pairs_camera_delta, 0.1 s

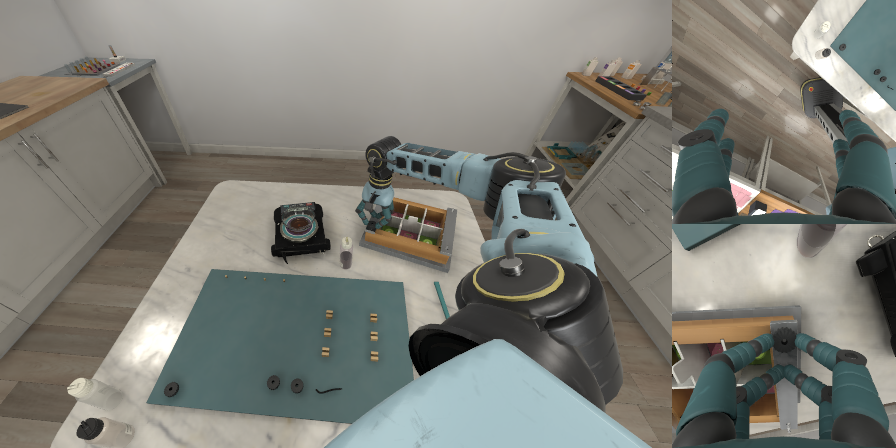R 115 -15 798, 0 70 71, -91 -30 29, 19, tips 19 -17 130, 19 18 131, -19 5 127, -19 -6 127. L -480 203 50, 0 70 71, 85 -38 37, 112, tips 19 66 131, 19 -66 131, -19 -66 131, -19 66 131. Base. Head -43 46. Camera 653, 0 -70 -71

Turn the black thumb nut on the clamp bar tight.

R: position x=-2 y=-1 z=+1 rotation rx=-0.1 ry=-5.1 rz=-5.3 grip=-14 thumb thumb_x=+0 thumb_y=+1 thumb_z=+0 index index_x=+0 index_y=-3 index_z=-1 middle middle_x=+0 middle_y=-1 middle_z=+0 ring ring_x=+0 ring_y=+1 ring_z=+0 | L: position x=+0 y=+0 z=+0 | base forward=+0 left=+0 turn_left=+0.0
